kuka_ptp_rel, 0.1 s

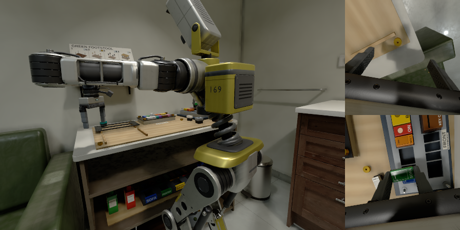R joints 80 77 -74 100 -100 78 27, 479 -423 941, 34 -2 -94, -7 -100 0, 43. L joints 102 74 -100 107 -86 90 -107, 403 364 927, 0 0 -100, -65 76 0, 110. Torso joints 360. Base. Camera -375 527 1075, 76 -62 -18, -64 -77 -4

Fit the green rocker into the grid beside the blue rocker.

R: PTP_REL {A1 -0.44, A2 0.13, A3 -0.23, A4 -0.08, A5 -0.38, A6 -0.53, A7 0.13}
R: GRIP(32.7)
